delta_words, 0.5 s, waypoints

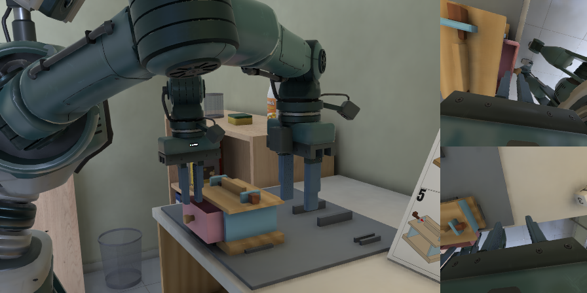R 115 203 645, -1 100 0, 47 1 -88, 50. L -64 245 804, 0 100 0, -90 1 -43, 15. Base. Camera 347, -1 18 98, 100 4 0

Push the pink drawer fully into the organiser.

R right 0 L left 40 down 17 near 19 tipaway 0
